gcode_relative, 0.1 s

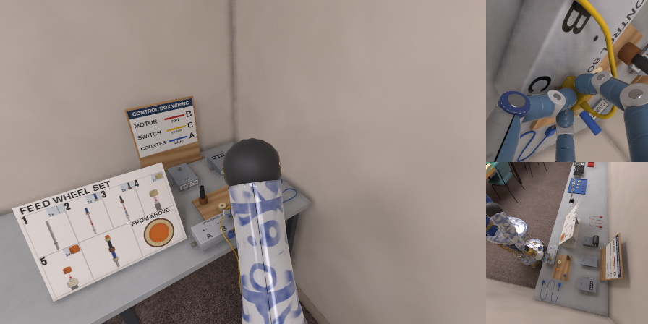R 558 -218 844, 67 -1 -74, 74 0 67, 9, tips 0 1 141, 17 7 145, -17 7 146. Base. Head -33 35. Camera 12 103 1527, 69 -45 -57, -55 -83 0

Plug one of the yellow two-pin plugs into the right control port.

G91 G1 X-0.8 Y0.3 Z1.2 A0.0 B0.0 C0.0 S0.2
